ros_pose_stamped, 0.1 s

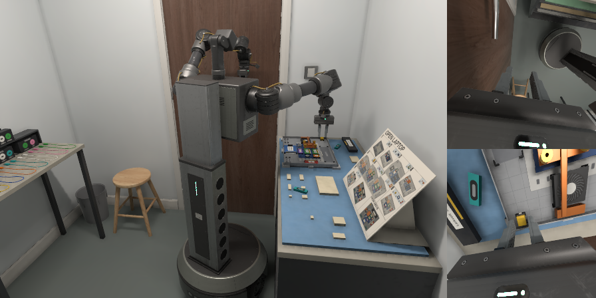R 608 -360 860, -7 -3 -100, -43 90 0, 27. L 537 160 1123, 0 1 -100, -93 -37 0, 38. Base. Camera -1061 -849 1509, 73 55 -40, 59 -81 -4
right_pose: {position: {x: 0.6083, y: -0.3597, z: 0.8596}, orientation: {x: 0.219, y: -0.975, z: 0.008, w: 0.035}}
right_gripper: {position: 0.0267}
left_pose: {position: {x: 0.5369, y: 0.1599, z: 1.1231}, orientation: {x: -0.826, y: 0.563, z: 0.000, w: 0.003}}
left_gripper: {position: 0.0376}
base: {forward: 0.0000, left: 0.0000, turn_left: 0.000}

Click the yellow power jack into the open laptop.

right_pose: {position: {x: 0.6083, y: -0.3587, z: 0.8609}, orientation: {x: 0.218, y: -0.976, z: 0.001, w: 0.004}}
left_pose: {position: {x: 0.5368, y: 0.1604, z: 1.1230}, orientation: {x: -0.826, y: 0.563, z: 0.000, w: 0.003}}
base: {forward: 0.0000, left: 0.0000, turn_left: 0.001}
